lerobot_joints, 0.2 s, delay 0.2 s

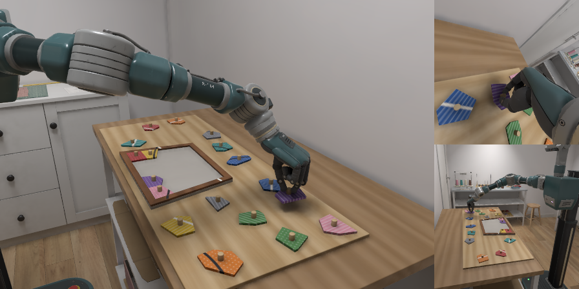R joints 90 58 -112 69 59 -54 77, 637 -491 58, 0 0 -100, 66 -75 0, 3, tips 15 32 124, 16 56 126, 6 44 70, -10 41 61, -22 39 56. Torso joints 676. Base. Camera 169 -1063 460, 41 83 -38, 90 -44 -1
{"j1.pos": 89.6, "j2.pos": 58.3, "j3.pos": -112.2, "j4.pos": 68.6, "j5.pos": 59.1, "j6.pos": -53.6, "j7.pos": 76.8, "grip.pos": 3, "thumb_x.pos": 15.3, "thumb_y.pos": 32.1, "thumb_z.pos": 124.3, "index_x.pos": 16.0, "index_y.pos": 55.6, "index_z.pos": 125.7, "middle_x.pos": 6.2, "middle_y.pos": 44.1, "middle_z.pos": 69.5, "ring_x.pos": -10.3, "ring_y.pos": 41.0, "ring_z.pos": 61.4, "little_x.pos": -21.6, "little_y.pos": 39.4, "little_z.pos": 56.1, "t1.pos": 676.4, "forward.pos": 0.0, "left.pos": 0.0, "turn_left.pos": 0.0}

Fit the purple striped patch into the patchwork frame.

{"j1.pos": 94.0, "j2.pos": 64.2, "j3.pos": -111.6, "j4.pos": 86.1, "j5.pos": 56.8, "j6.pos": -52.9, "j7.pos": 68.4, "grip.pos": 0, "thumb_x.pos": 15.3, "thumb_y.pos": 35.3, "thumb_z.pos": 123.6, "index_x.pos": 16.2, "index_y.pos": 52.4, "index_z.pos": 125.2, "middle_x.pos": 6.1, "middle_y.pos": 44.0, "middle_z.pos": 70.2, "ring_x.pos": -10.0, "ring_y.pos": 40.7, "ring_z.pos": 61.9, "little_x.pos": -21.2, "little_y.pos": 39.4, "little_z.pos": 56.0, "t1.pos": 678.0, "forward.pos": 0.0, "left.pos": 0.0, "turn_left.pos": 0.0}
